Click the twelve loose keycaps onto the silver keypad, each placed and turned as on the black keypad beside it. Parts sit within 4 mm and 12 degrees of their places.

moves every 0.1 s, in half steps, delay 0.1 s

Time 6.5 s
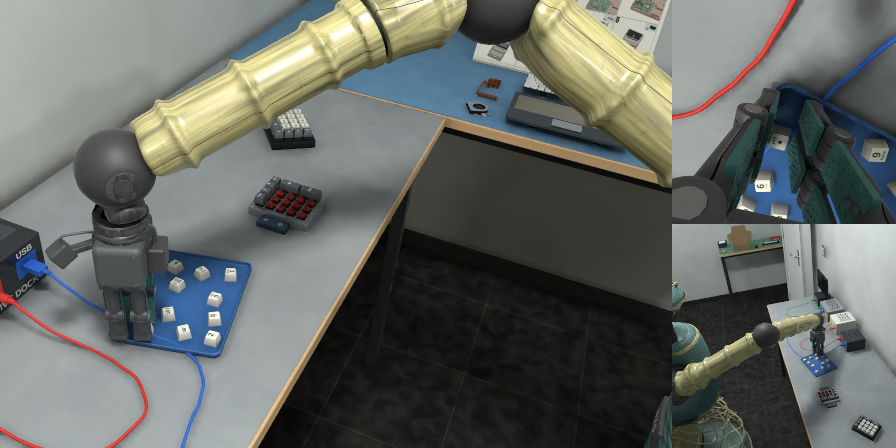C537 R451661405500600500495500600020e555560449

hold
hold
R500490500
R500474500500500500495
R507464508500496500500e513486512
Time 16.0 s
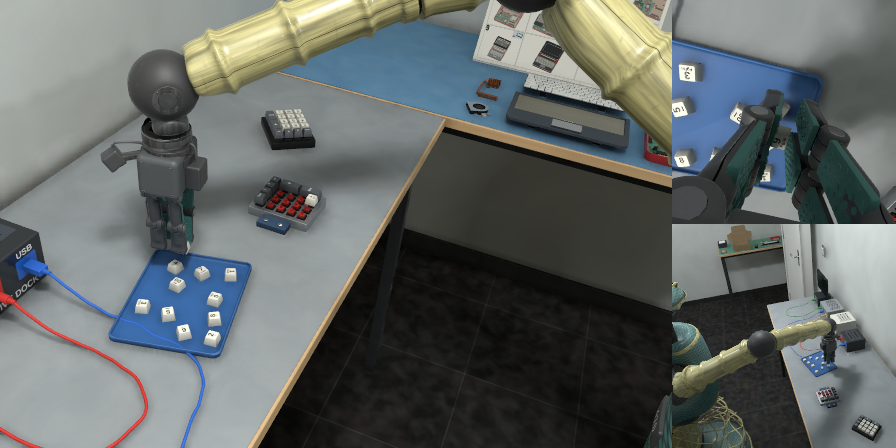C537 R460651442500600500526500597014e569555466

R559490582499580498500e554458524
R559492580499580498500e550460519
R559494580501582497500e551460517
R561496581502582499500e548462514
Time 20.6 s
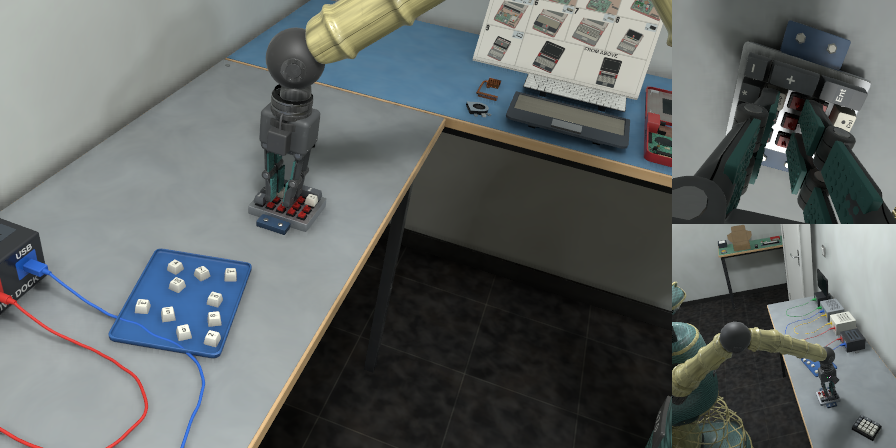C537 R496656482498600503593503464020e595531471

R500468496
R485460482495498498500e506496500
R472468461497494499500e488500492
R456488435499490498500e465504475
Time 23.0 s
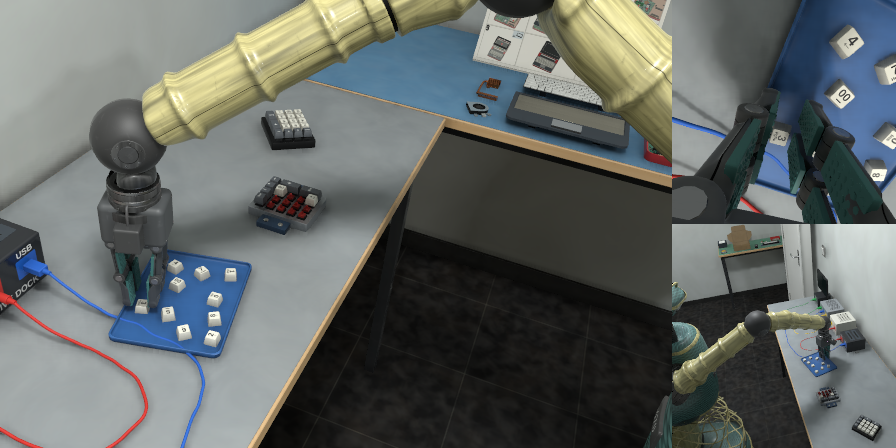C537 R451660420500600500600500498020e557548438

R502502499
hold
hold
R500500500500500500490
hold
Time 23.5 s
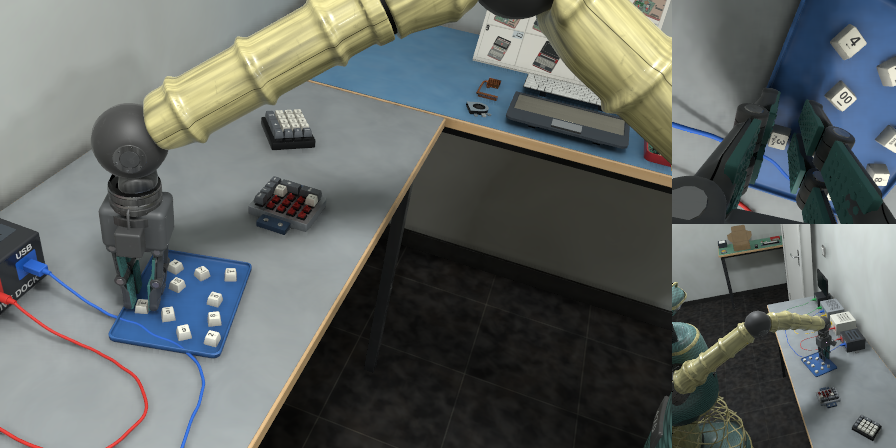C537 R452660420500600500600500498020e557548438

hold
hold
R500496500
R500482500500500500495
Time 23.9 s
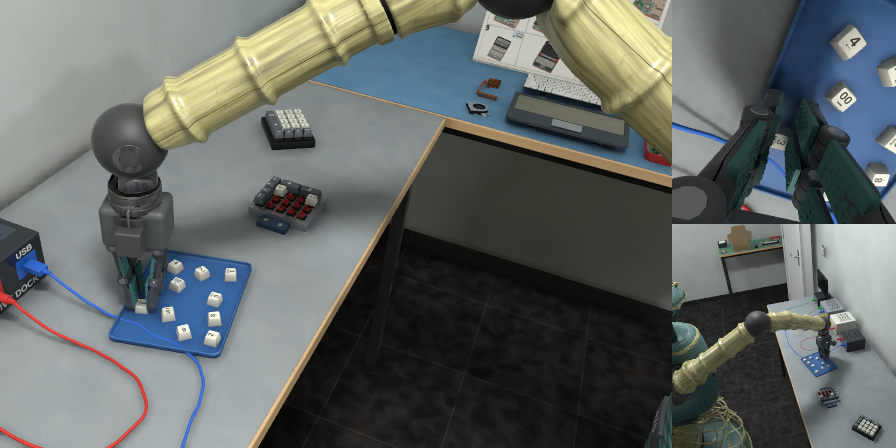C537 R452660420500600500600500498014e557548438

R503468501500496500500
R510466509500484500500
R519476523500470500500e523490538
R532482539500450500500
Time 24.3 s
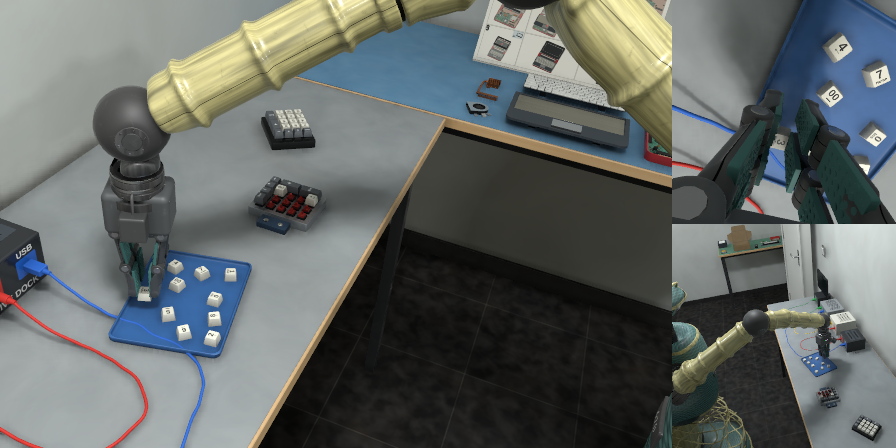C537 R454654423500600501600500510014e561545442

R542484553497432499500
R549482561499420498500e550500586
R555484565500414500500e556504590
R555488567500412500500e558508589
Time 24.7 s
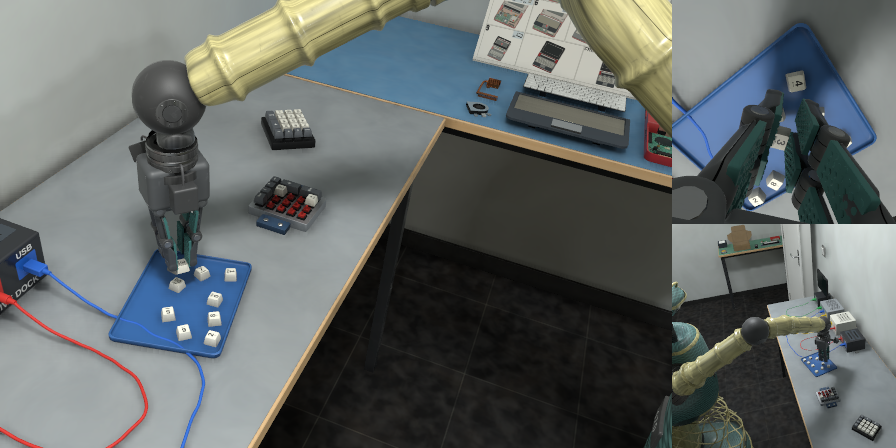C537 R463651434500600500583500556014e568544455

R555490565500412500500e556512585
R555494565500410500500e557518583
R555496565499412498500e558522578
R555496565501412497500e561524575
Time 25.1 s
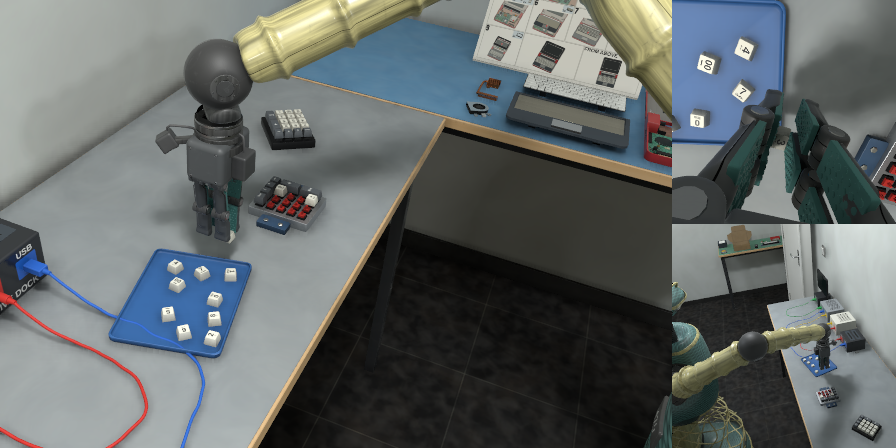C537 R476649450500600500522501598014e585547478

R553496565502410499500e562526573
R553500565500412500500e563530568
R553500565500412500500e564532566
R555504565500412500500e564532561
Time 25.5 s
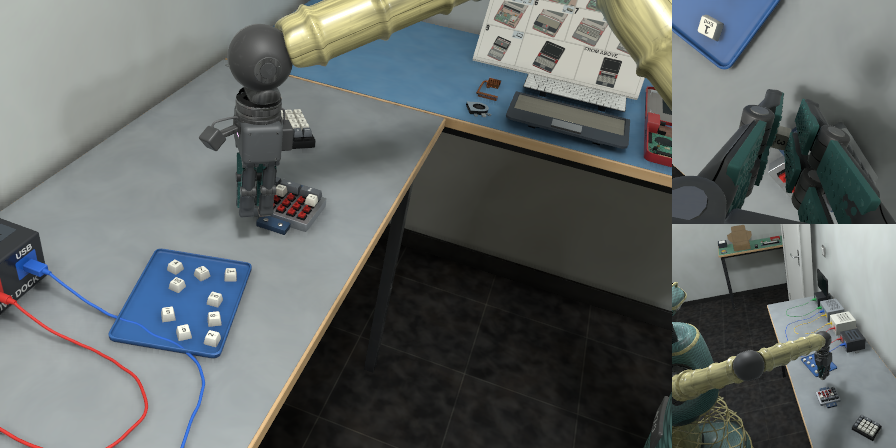C537 R487649463500600500464500593014e595552490

R554506563500412500500e562532555
R548506559502422499500e557532549
R540506549502434499500e549528539
R530508533502450499500
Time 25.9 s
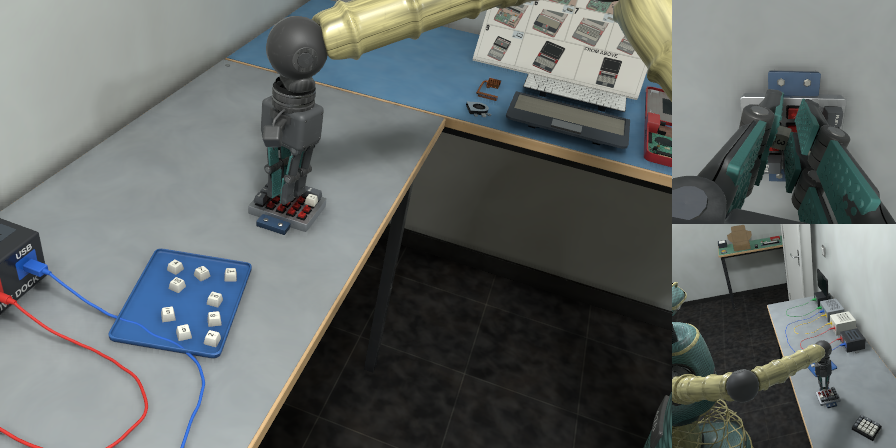C537 R498650476500600500417500555014e609559502

R519510521500468500500
R508506510500484500500
hold
hold
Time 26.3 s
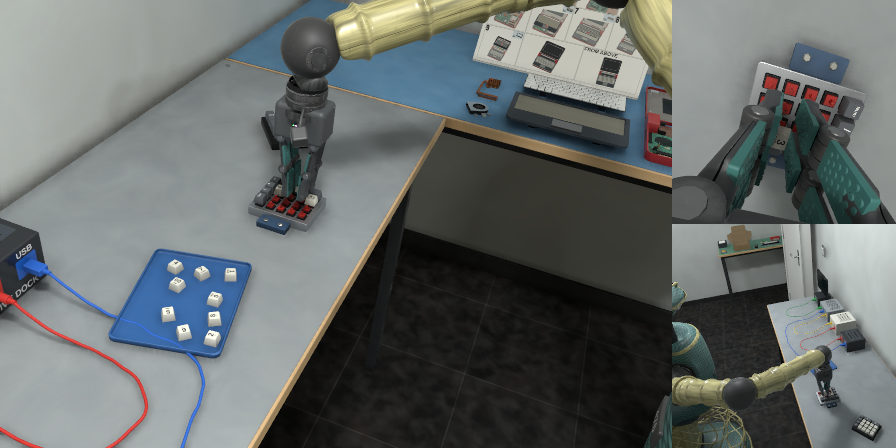C537 R502652480500600500407500536014e615562507

hold
hold
R500510500
R500520500500502500500
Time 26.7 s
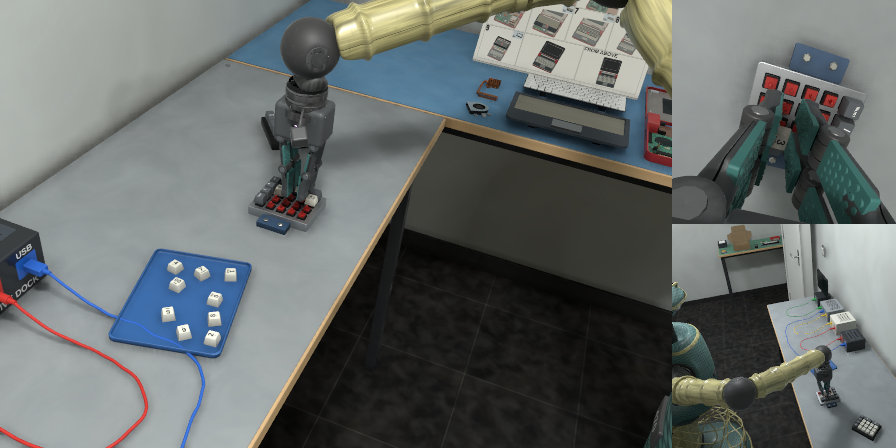C537 R502652480500600500407500537014e615563506

R499520498
R499512498
R502504499
hold
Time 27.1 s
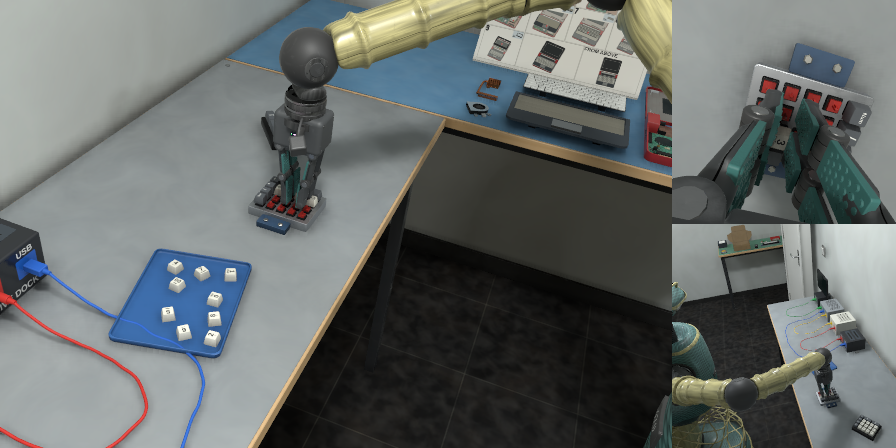C537 R502655480500600500407500537014e614563507

hold
R500500500500500500511
hold
hold
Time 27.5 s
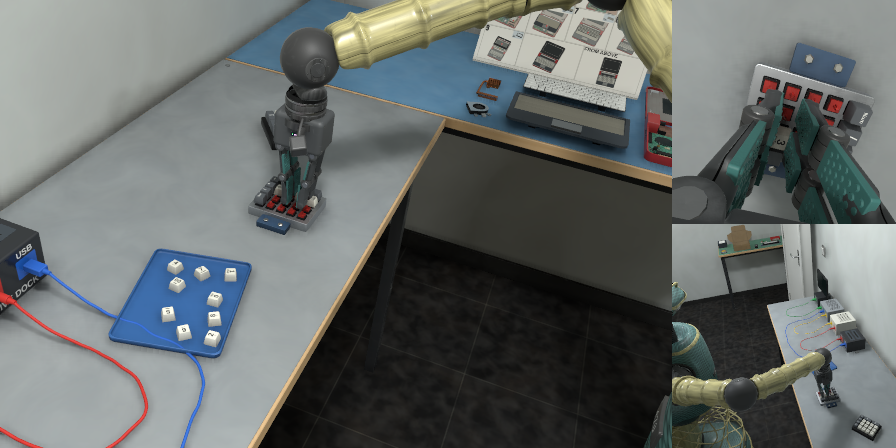C537 R502655480500600500407500537019e614563507

hold
R499498498
R501492497
R505488496
R516490492e515498505
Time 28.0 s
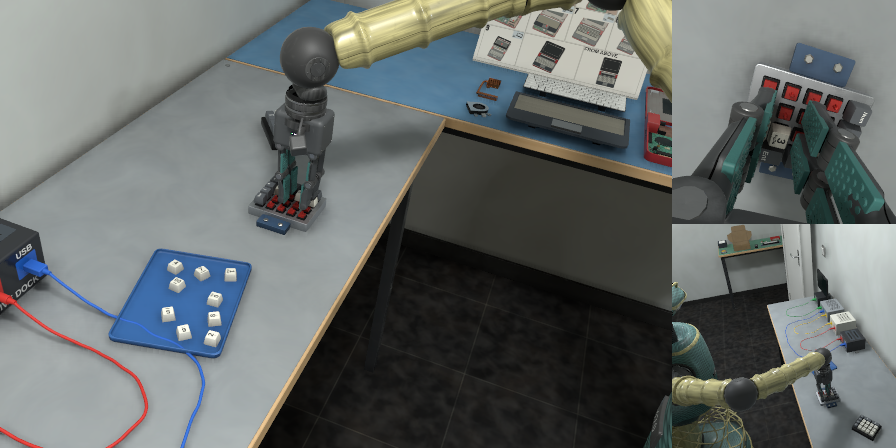C537 R502654480500600500407500537025e615563507

R524496489e518500508
R518506491e511504506
R507516495
R503532497
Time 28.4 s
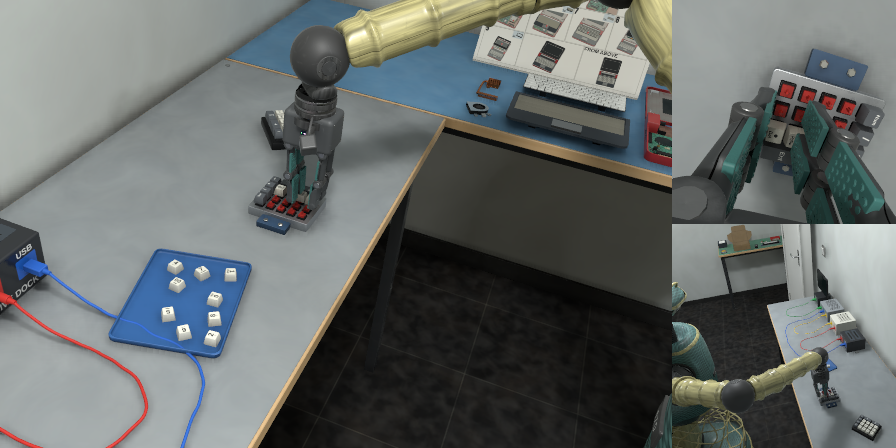C537 R505654478499600500407499537025e617563508

R505538496
R505540496
hold
hold
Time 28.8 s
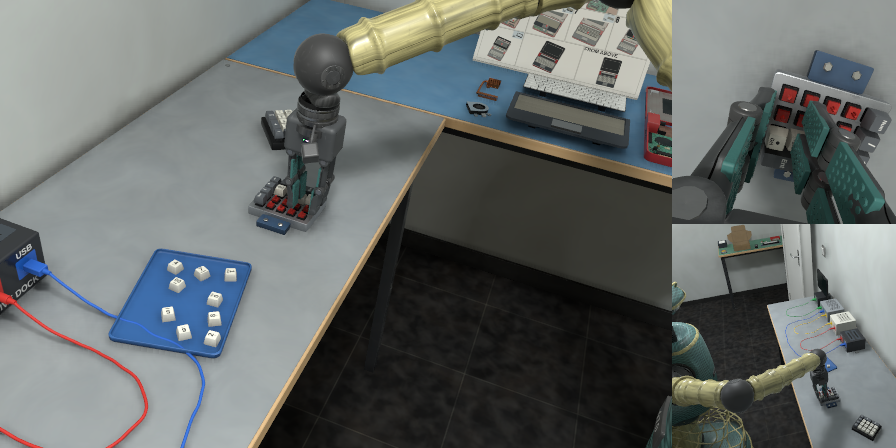C537 R505656478497600503407497537026e617562507

R506536498493500494500
R507530497
R504498499
R499468498493502494500e502496499
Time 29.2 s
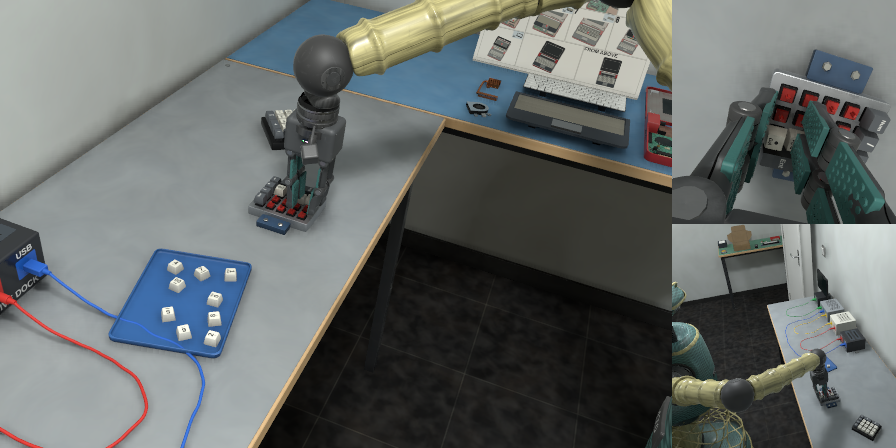C537 R506656478498600503407497537026e617562507

R485460484494506496500e491492493
R474468465497512499500e472486483
R458486441499522498500e449482468
R445496425500528500500e432478456
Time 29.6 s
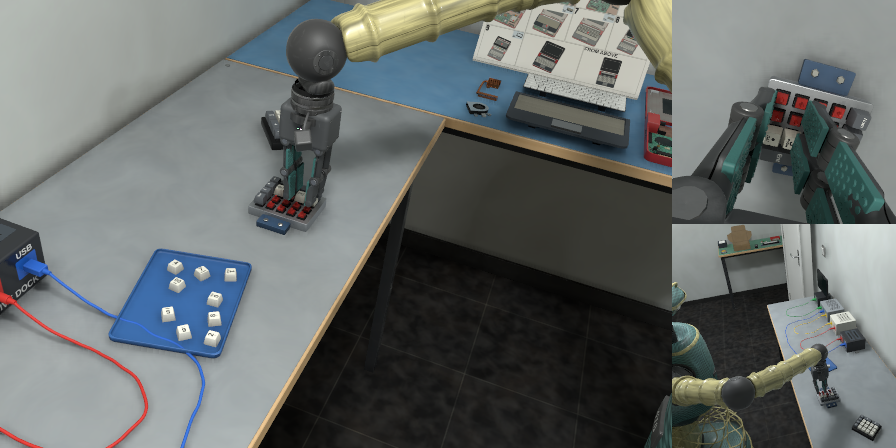C537 R503650475500600500409500542025e615560505

R436500411500534500500e420480447
R432500406500536500500e416484442
R430502402498536501500e415486436
R430506402498536501500e419490433
